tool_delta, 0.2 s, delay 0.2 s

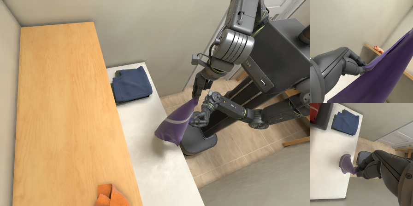R 205 420 267, -8 82 -57, 12 57 81, 0, tips 8 32 105, 19 39 104, 6 42 107, -8 36 47, -18 35 43. L 267 634 249, -94 13 -30, -28 17 95, 0, tips 11 -33 105, 21 -41 105, 5 -41 106, -8 -33 51, -18 -33 46. Base. Camera 980, 12 87 47, 99 -14 0

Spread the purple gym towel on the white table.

R500500500500500500500t512545470i493481489m496477483r500499500l500500500 L500500500t508456470i490521487m497521485r500499497l500499497 B500500500
